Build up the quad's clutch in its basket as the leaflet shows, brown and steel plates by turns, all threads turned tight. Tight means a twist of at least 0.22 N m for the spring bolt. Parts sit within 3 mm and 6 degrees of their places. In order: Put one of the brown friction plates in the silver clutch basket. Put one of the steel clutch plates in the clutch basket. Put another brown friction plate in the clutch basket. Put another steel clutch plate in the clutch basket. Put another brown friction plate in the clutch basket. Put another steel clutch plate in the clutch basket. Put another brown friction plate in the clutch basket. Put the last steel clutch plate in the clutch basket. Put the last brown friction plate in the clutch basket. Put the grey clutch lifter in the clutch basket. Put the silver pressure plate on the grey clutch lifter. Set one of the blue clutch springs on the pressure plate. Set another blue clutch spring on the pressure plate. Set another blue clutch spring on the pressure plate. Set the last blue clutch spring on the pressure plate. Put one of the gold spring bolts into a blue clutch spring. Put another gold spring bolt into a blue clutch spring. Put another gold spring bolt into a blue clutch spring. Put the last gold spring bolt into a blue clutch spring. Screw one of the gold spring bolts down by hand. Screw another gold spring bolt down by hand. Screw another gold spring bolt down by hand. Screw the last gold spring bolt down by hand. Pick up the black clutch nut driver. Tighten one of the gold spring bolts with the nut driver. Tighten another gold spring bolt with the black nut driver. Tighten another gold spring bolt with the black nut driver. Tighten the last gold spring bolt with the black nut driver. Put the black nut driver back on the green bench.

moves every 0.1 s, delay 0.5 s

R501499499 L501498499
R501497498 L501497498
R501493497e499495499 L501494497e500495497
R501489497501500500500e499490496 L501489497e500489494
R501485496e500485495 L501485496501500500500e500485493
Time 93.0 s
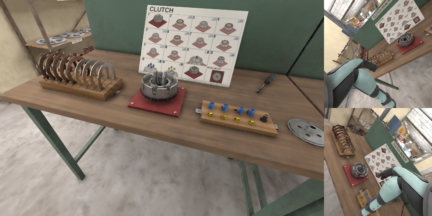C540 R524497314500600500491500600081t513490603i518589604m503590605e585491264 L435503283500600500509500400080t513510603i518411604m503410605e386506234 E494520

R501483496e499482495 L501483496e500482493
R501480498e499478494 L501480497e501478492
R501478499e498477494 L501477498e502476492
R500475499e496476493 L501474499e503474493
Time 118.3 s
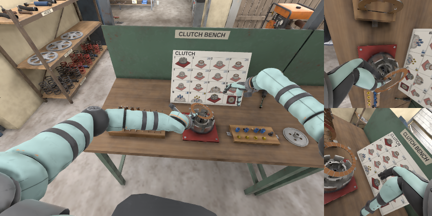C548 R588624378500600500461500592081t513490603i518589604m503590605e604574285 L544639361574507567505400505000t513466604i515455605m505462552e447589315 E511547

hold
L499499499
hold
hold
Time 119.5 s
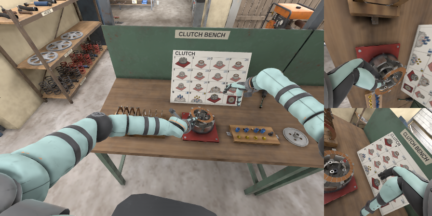C548 R588624378500600500461500592081t513490603i518589604m503590605e604574285 L545646361576505565504400504000t514466604i514455605m506462552e450593313 E511547

hold
hold
L499504500501502498500
L500509500503505496500
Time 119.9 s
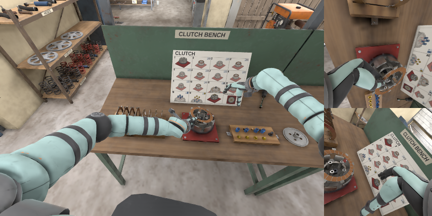C548 R588624378500600500461500592081t513490603i518589604m503590605e604574285 L545646361576505565504400503000t514466604i514455605m506462552e449594313 E511547

L500510500503505497500
L499509499502503498500
L498508499
L499506499
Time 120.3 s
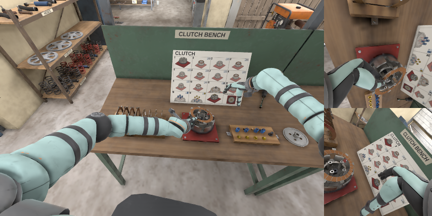C548 R588624378500600500461500592081t513490603i518589604m503590605e604575285 L545647361576505565504400503000t514466604i514455605m506462552e449594313 E511547

L499506499
L499507499
L498507500t500493498i501505498
L498507500t500496499i501503499m500500501
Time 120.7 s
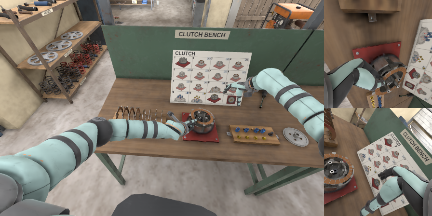C548 R588624378500600500461500592081t513490603i518589604m503590605e604574285 L545652361580499560500400499000t514466604i514455605m506462552e450597311 E511547

L498507499m500501502
L499506499t501494498i501504498
Lt501493498i501505498
L498500500t500494498i500504498
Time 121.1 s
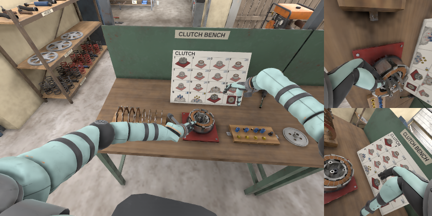C548 R588624378500600500461500592081t513490603i518589604m503590605e604575285 L545655361580499560500400499000t514466604i514456605m506462552e451599309 E511547

Lt500495498i500503499m500500501
Li500504499
Li501504499
Lt500499500i500502500
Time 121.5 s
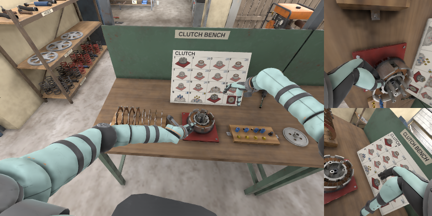C548 R588624378500600500461500592081t513490603i518589604m503590605e604575285 L545658361580499560500400499000t513467604i514455605m506463554e453601308 E511547

L498497499t500501500i500500499m500500499
Lt500502500i500499499
L499497500t500502500i500498499
L498497499t500502500i499497500
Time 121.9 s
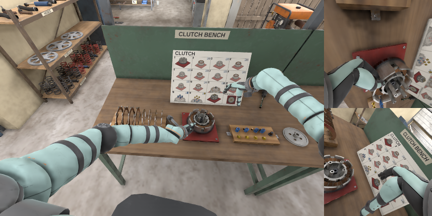C548 R588624378500600500461500592081t513490603i518589604m503590605e604575285 L545659361580499560500400499000t513467604i514454605m506463555e453601307 E511547

L496497497t500503500i499495500
L494497496
L493497494i500497500
L492497492
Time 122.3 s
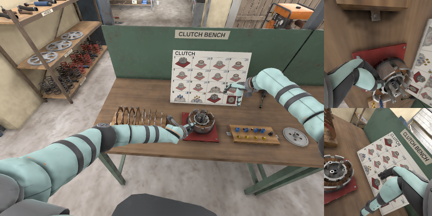C548 R588624378500600500461500592081t513490603i518589604m503590605e604574285 L545658361580499560500400499000t513468604i514454605m506463554e452601307 E511547

L489495491i500501500
L487486489499499499500
L484479489496497498500t500504500i499498500m500500502
L482477491491492496500t500505500
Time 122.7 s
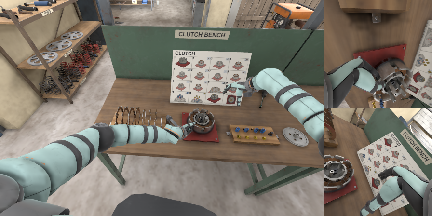C548 R588624378500600500461500592081t513490603i518589604m503590605e604574285 L544658360580499561500400499002t513471604i513449605m506463554e451601308 E511547

L480478493487487494500i500497500m500500506
L479480495483484493500
L479481497481482492500
L479481497480480491500i500499500
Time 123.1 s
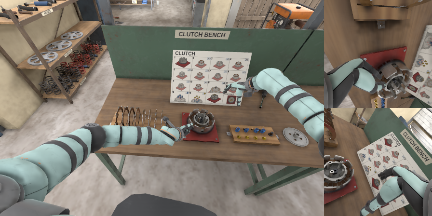C548 R588624378500600500461500592081t513490603i518589604m503590605e604574285 L539654356579500562499400501003t513472604i513449605m506463554e444601308 E511547

L478481498480480491500m500500502e485501496
L478481498480481492500
L478480498480481492500
L478480498480480491500
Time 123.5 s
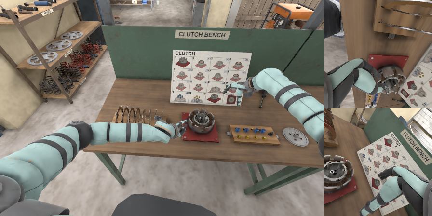C548 R588624378500600500461500592081t513490603i518589604m503590605e604574285 L530645354565509576488403522009t513476604i513446605m506463560e433599308 E511547

L478481499480480491500
L478482500480481492500
L478484502480481492500
L476489505480480492500
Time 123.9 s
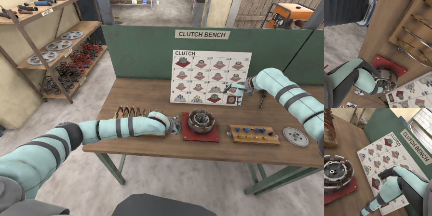C548 R588624378500600500461500592081t513490603i518589604m503590605e604574285 L519638354542528586466417543009t513476604i513445605m506463562e426598307 E511547

L475494507480480492500
L474498510480481492500
L473501512480481492500
L472502513480481492500
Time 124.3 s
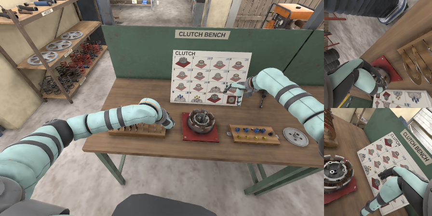C548 R588624378500600500461500592081t513490603i518589604m503590605e605574285 L509631354521551584442438552010t513476604i513445605m506463562e420595307 E511547

L472502513480481492500e491497497
L472502513480481492500
L473502513481481492500
L474503512482482492500
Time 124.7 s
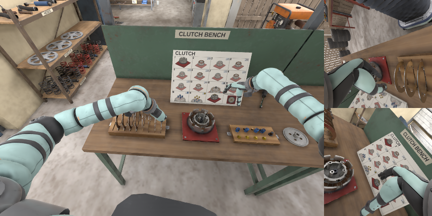C548 R588624378500600500461500592081t513490603i518589604m503590605e605574285 L497630357506573568420463547010t513476604i513445605m506463562e414591307 E511547

L477507511483483493500
L482512509488488495500
L489515507493493497500
L495510504497496499500
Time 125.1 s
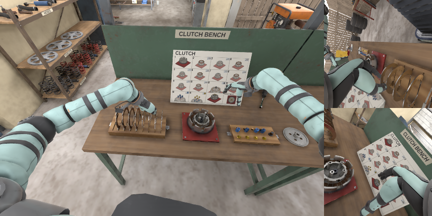C548 R589624378500600500461500592081t513490603i518589604m503590605e605574285 L485632363499591542405486529010t513476604i513445605m506463562e409589306 E511547

L500504501
L501501499
hold
hold
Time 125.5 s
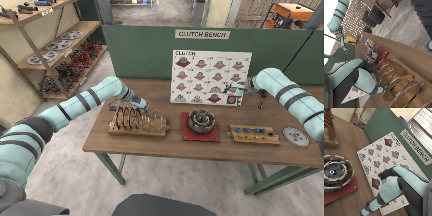C548 R589624378500600500461500592081t513490603i518589604m503590605e605574285 L476637367502598521400500509010t513476604i513445605m506463562e408589305 E511547

hold
hold
hold
hold
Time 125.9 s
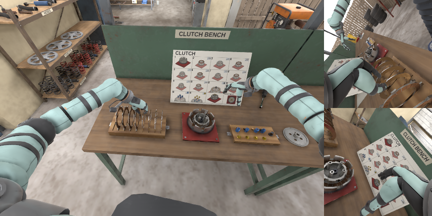C548 R588624378500600500461500592081t513490603i518589604m503590605e605574285 L475640368502598519400500507010t513476604i513445605m506463562e409590305 E511547

L501499499
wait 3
L500503500
L500508501
L501509501
L501508501
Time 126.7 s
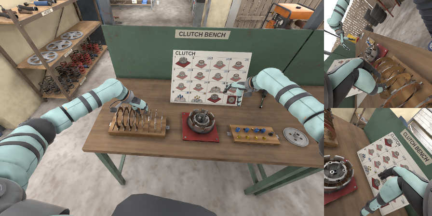C548 R589624378500600500461500592081t513490603i518589604m503590605e605574285 L475640368502598520400500507010t513476604i513445605m506463562e409590305 E511547

L500507501
L500505500
L500502499
L500500499t500498500i500501500
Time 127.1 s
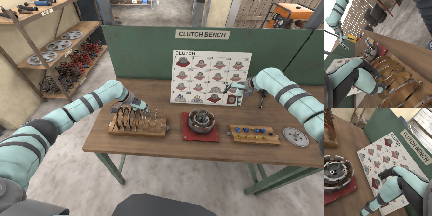C548 R589624378500600500461500592081t513490603i518589604m503590605e605574285 L476643369502598520400500507010t513476604i513445605m506463562e410591305 E511547

Lt500496500i500503500
hold
Lt500496500i500503500
Lt500496500i500503500
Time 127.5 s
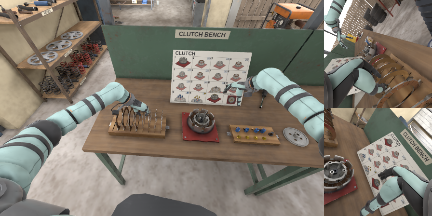C548 R588624378500600500461500592081t513490603i518589604m503590605e605574285 L476646369502598520400500507010t513476604i513445605m506463562e412593305 E511547

Li500503500
Lt500496500i500503500
Lt500496500i500504500
Lt500496500
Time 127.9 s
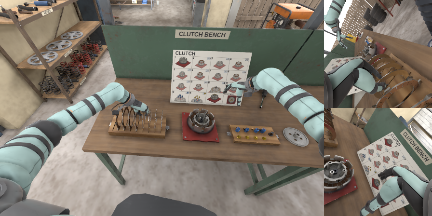C548 R589624378500600500461500592081t513490603i518589604m503590605e605574285 L476646369502598520400500507005t513473604i513447605m506463562e412593305 E511547

Lt500496500i501504500
Lt500496500i501504500
Li501504500
Lt500498499i500502499
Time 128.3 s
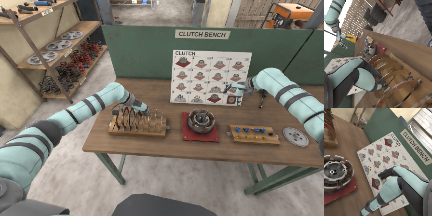C548 R589624378500600500461500592081t513490603i518589604m503590605e605574285 L476646369502598520400500507000t513469604i513450605m506463562e412593305 E511547

Lt501494497i501506497m500500499
Lt501490496i501509496m500500497
Lt501490496
L500497499m500500497
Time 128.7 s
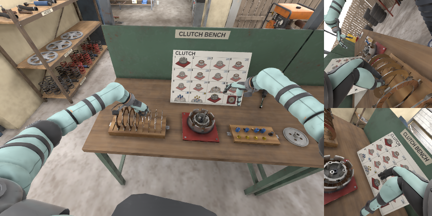C548 R589624378500600500461500592081t513490603i518589604m503590605e605574285 L476646369502598520400500507000t513465605i514454606m506463562e412593305 E511547

L500490501496500500500m500500497
L500483504492500501500
L501477505490500501500m500500497
L501472505490500501500
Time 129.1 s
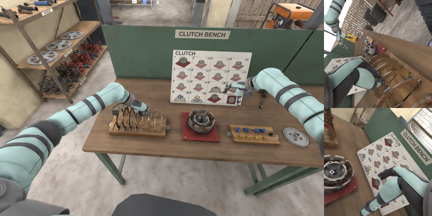C548 R589624378500600500461500592081t513490603i518589604m503590605e605574285 L476646369502598520400500507000t513464604i514455605m506463560e412593305 E511547

L500464505492500501500
L500458503494500500500m500500498
L501453500497501500500
L501451498499502501500
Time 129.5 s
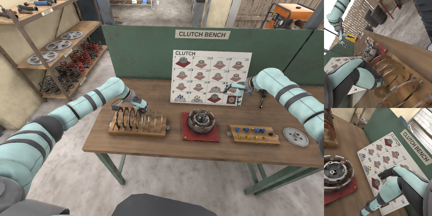C548 R589624378500600500461500592081t513490603i518589604m503590605e605574285 L476642371501599512400500507000t513464604i514455605m506463557e414590308 E511547

L504459498500504503500m500499498
L508470498501506505500
L512484497501510507500
L515494496502513509500
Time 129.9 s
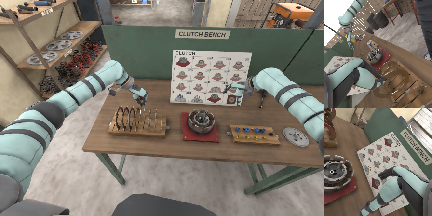C548 R588624378500600500461500592081t513490603i518589604m503590605e605574284 L476626372500600500400500507000t513464604i514455605m506463555e416582313 E511547

L518498496503515510500
L519499496503517511500
L521501494505519512500
L523502493507521513500
